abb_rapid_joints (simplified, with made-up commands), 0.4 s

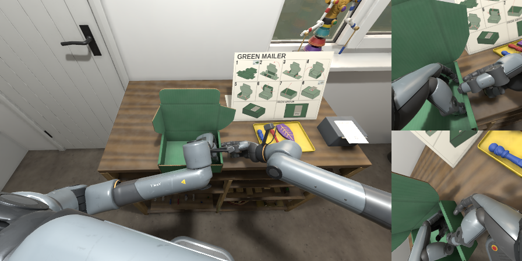R joints 38 57 -71 113 69 -23 111, 491 7 840, -19 96 -22, 66 -4 -75, 30, tips 17 14 123, 26 78 124, 6 44 75, -13 40 67. L joints 12 33 -56 116 -8 -74 97, 486 39 811, 12 -34 -93, -92 -39 2, 34, tips 16 -13 124, 27 -82 125, 6 -44 74, -13 -40 66. Torso joints 657. Base. Head 15 52. Camera 123 19 1404, 59 16 -79, 26 -97 0
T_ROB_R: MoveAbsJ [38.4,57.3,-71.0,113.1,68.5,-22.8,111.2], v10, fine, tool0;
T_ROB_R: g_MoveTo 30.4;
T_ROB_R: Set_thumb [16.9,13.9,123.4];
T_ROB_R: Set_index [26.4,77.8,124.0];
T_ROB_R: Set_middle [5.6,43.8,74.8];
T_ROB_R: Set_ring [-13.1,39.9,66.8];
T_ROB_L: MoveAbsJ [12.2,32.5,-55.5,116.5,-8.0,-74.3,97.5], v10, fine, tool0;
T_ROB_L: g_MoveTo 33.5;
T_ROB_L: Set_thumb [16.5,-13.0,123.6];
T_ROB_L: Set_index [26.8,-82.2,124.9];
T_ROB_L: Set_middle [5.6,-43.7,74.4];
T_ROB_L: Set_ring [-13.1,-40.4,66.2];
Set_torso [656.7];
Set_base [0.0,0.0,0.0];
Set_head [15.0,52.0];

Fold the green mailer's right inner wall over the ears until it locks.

T_ROB_R: MoveAbsJ [35.9,55.0,-71.0,111.4,63.2,-21.4,112.7], v40, fine, tool0;
T_ROB_R: g_MoveTo 31.2;
T_ROB_R: Set_thumb [17.0,13.7,123.4];
T_ROB_R: Set_index [26.5,80.0,125.3];
T_ROB_R: Set_middle [5.6,43.8,74.9];
T_ROB_R: Set_ring [-13.2,40.5,67.0];
T_ROB_L: MoveAbsJ [12.7,31.8,-55.8,115.8,-7.9,-73.5,97.3], v20, fine, tool0;
T_ROB_L: g_MoveTo 23.8;
T_ROB_L: Set_thumb [17.4,-18.0,123.5];
T_ROB_L: Set_index [26.4,-75.0,124.4];
T_ROB_L: Set_middle [5.6,-43.8,69.2];
T_ROB_L: Set_ring [-13.2,-40.4,61.1];
